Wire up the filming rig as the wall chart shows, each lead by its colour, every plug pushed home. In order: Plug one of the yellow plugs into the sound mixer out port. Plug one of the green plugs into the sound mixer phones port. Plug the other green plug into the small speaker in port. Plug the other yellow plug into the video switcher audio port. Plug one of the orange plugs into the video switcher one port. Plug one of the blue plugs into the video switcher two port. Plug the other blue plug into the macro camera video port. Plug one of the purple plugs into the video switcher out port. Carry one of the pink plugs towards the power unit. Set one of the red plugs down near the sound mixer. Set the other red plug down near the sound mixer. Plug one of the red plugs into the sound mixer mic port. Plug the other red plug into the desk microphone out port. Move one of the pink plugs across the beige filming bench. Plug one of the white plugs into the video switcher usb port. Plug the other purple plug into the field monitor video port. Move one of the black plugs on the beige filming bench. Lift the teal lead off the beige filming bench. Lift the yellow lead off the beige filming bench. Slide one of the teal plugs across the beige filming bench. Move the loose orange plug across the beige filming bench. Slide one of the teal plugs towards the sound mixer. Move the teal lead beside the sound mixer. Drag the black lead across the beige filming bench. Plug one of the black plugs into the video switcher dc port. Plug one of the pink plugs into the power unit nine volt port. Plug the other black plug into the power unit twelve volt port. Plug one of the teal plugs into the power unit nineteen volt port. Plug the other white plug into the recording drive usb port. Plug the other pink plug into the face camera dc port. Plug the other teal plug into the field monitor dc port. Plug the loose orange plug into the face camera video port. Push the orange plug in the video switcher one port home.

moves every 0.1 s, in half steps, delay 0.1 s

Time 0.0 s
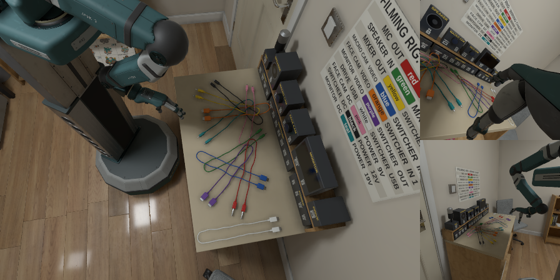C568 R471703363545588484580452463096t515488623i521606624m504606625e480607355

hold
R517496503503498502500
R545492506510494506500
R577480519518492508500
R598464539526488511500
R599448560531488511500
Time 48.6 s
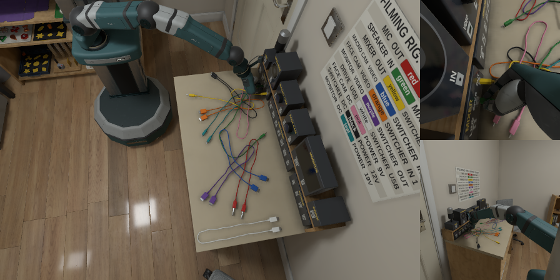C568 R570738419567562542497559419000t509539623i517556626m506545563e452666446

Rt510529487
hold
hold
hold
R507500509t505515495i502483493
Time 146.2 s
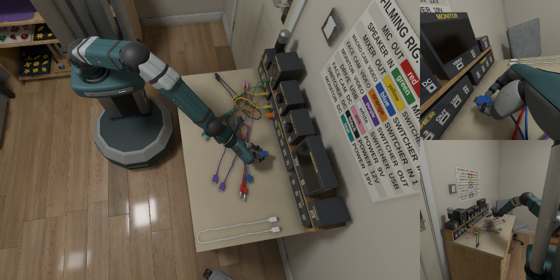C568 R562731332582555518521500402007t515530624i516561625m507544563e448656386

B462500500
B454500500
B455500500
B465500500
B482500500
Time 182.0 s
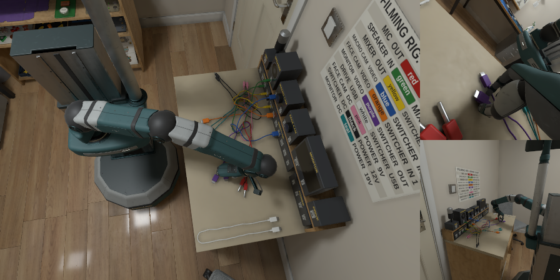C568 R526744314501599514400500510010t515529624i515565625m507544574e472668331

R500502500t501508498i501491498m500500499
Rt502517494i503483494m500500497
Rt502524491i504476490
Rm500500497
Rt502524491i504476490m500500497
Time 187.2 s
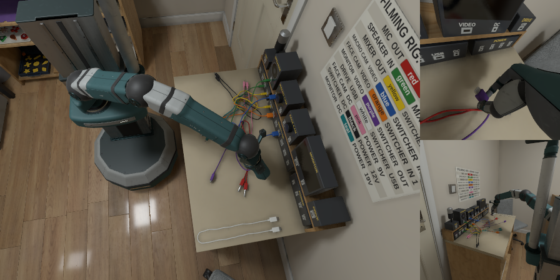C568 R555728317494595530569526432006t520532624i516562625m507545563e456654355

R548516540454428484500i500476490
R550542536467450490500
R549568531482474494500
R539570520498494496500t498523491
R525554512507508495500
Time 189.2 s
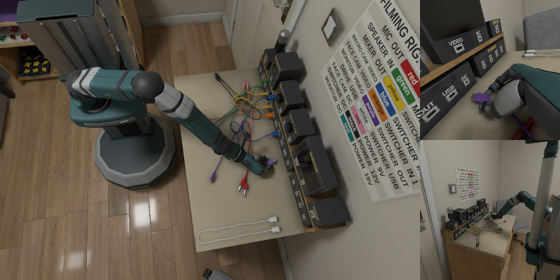C568 R572744326578555530536500407006t516533624i517562625m507545563e460657359

R500502500
hold
hold
Rt503520493i502479492
Rt501508498i500491498
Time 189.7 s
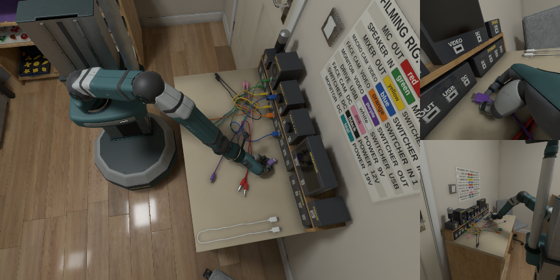C568 R572744326578554530536500407006t516533624i517562625m507545563e460657359

Rt500499500i500501500
Rt500497500i501502500
hold
hold
hold
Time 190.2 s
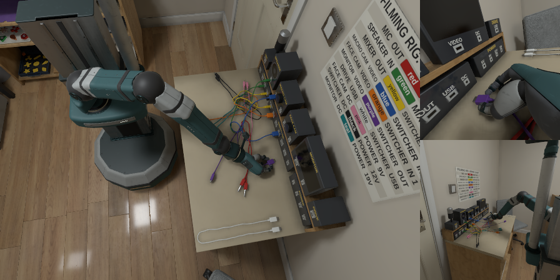C568 R572745326578554530536500407010t516530624i517565626m507545563e460657359

hold
Rt499500500
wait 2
R501500494500500500500
R504500489
R504500486500502500500
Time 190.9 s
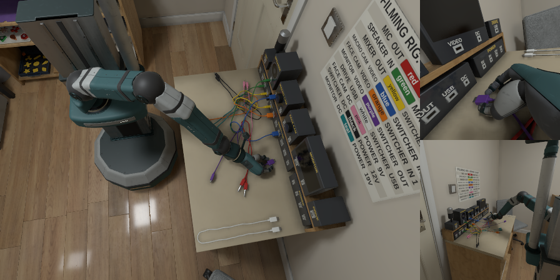C568 R572745326578555530536500407011t516530624i517565626m507545563e460657359

R504500486
hold
hold
hold
Rt499504500i498495500m499499512
hold
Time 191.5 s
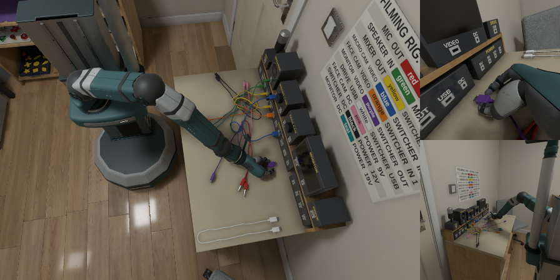C568 R573745324579555529535500406011t516529624i517565626m507545563e460659358

Rt499500500i498498499
Rt500511497i501489496m500500501
Rt502522492i504478491m500500497
Rt503531487i506471487
Rt502523491i504478491m500500497
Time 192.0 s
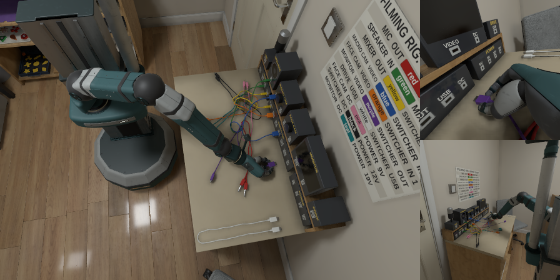C568 R573745324579555529535500406007t516531624i516562625m506544573e460658358

Rt500515495i502486495m500500497
Rt500512496i502488496m500500497
Rm500500497
R500496500m500500497
R497482498
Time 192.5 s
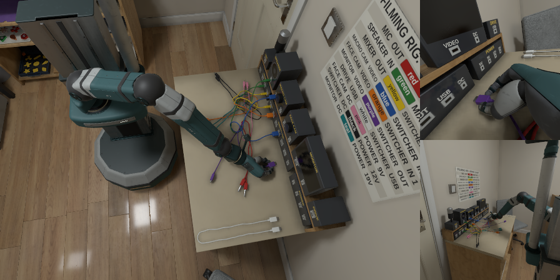C568 R573745324579555529535500406007t516531624i516562625m506544568e460659358

R490464497m500500497
R481452496500502500500
R477450496m500500497
R477456496500502500500
R479464497
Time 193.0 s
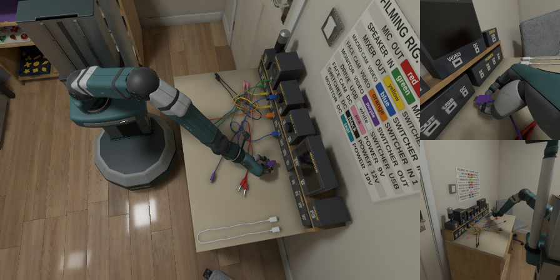C568 R570736323579555528534500406007t515531624i516562625m506544564e456651359

R487480499
R496492500
hold
hold
hold
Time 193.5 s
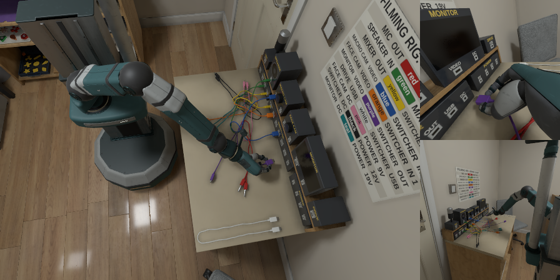C568 R567731322579555528533500406007t515531624i516562625m506544563e453647360

hold
hold
R499498502
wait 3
R503506467500504500500
R506512434500508500500
R504516421500510500500
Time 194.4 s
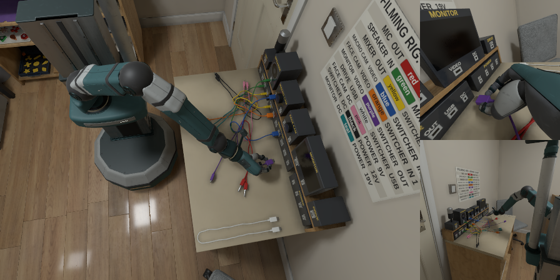C568 R567731320579555527532500405007t515531624i516562625m506544563e454647359

R503512432500510500500
R501506459
R499502481
hold
hold
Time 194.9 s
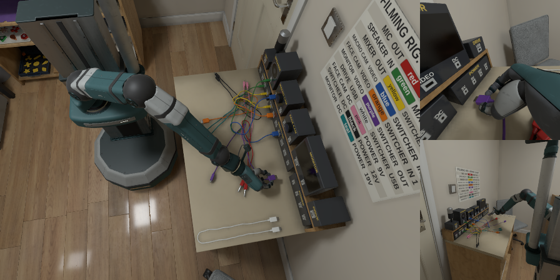C568 R568734307581555522526500404007t515531624i516562625m506544563e455653353

hold
hold
B496500500
B486500500
B470500500
B456500500
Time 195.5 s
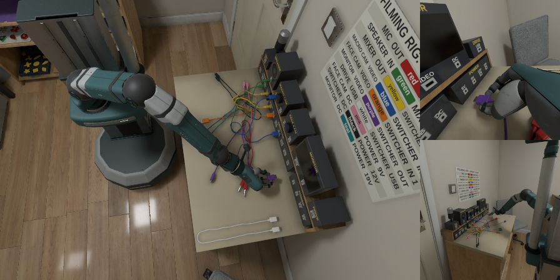C568 R568734308581555522526500404007t515531624i516562625m506544563e454653355

R498498503 B446500500
B442500500
B442500500
B447500500
B456500499
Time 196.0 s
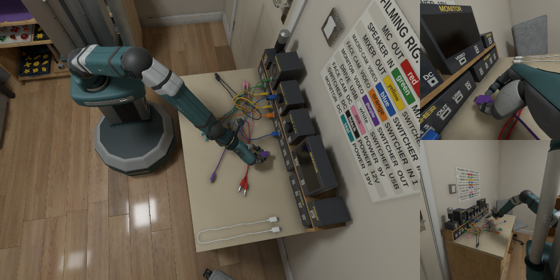C568 R563734335581555522526500404007t515531624i516562625m506544563e450653382

B470500500
B486500500
hold
hold
hold
